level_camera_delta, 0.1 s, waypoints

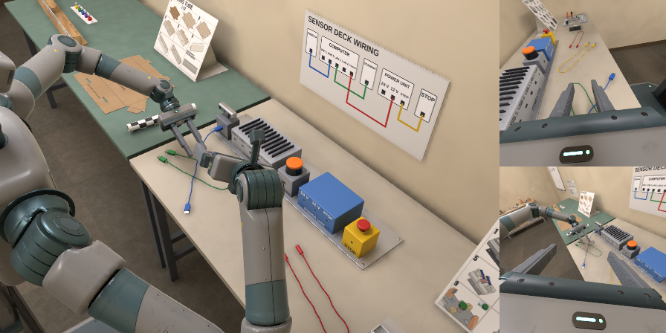R -56 666 763, -28 44 85, 91 40 9, 128. L -189 984 1158, 52 48 -71, -81 0 -59, 43. Base. Camera 1100, 0 68 74, 100 1 0

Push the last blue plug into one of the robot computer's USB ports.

R500500499500500500500 L490500460505524503500 B499500500
